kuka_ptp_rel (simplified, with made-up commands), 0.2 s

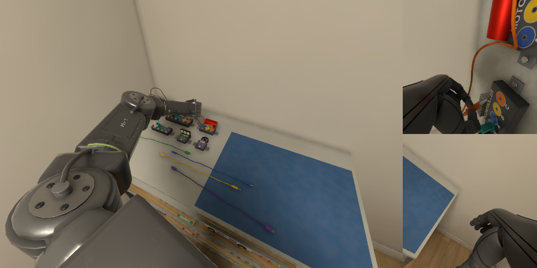R joints 117 113 -93 133 85 -79 20, 344 -419 310, 0 0 -100, 100 1 0, 81, tips 13 -10 103, 18 89 104, 3 90 105, -11 90 102, -24 88 86. L joints 77 47 -110 57 32 -52 44, 624 538 73, -12 69 -71, -98 -17 0, 0, tips 15 -29 90, 16 -45 92, 5 -38 53, -8 -36 47, -19 -35 43. Torso joints 800. Base. Head 37 46. Camera 118 48 622, 56 42 -72, 60 -80 0

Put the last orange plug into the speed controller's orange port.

L: PTP_REL {A1 -0.31, A2 -0.05, A3 0.22, A4 -0.14, A5 -0.22, A6 0.08, A7 0.12}
L: SET_thumb({thumb_x 1.0, thumb_y 4.5, thumb_z 2.7})
L: SET_index({index_x -0.6, index_y -3.5, index_z 2.3})
